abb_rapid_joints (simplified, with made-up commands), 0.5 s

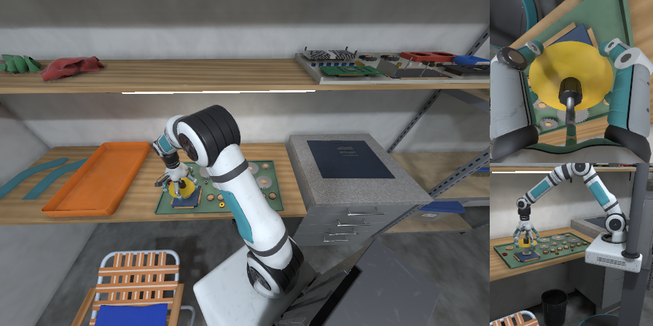R joints -10 29 99 0 52 38, 600 95 115, -1 0 -100, 88 -48 0, 132, tips 0 -75 147, 70 -23 146, 42 58 147, -44 60 147, -70 -23 147. Torso joints 632. Base. Camera 8 139 781, 57 -42 -71, -59 -81 0
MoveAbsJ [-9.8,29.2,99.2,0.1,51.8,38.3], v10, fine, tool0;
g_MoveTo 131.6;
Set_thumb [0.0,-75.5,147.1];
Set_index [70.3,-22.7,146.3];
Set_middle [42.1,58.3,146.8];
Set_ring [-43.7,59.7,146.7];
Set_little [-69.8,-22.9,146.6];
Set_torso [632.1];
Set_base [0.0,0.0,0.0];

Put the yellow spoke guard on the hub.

MoveAbsJ [-9.9,29.4,99.4,0.1,51.3,38.4], v10, fine, tool0;
g_MoveTo 135.9;
Set_thumb [0.0,-77.6,146.9];
Set_index [72.5,-23.2,146.2];
Set_middle [43.1,59.5,146.9];
Set_ring [-45.1,61.4,146.5];
Set_little [-71.9,-23.5,146.5];
Set_base [0.1,0.0,0.0];
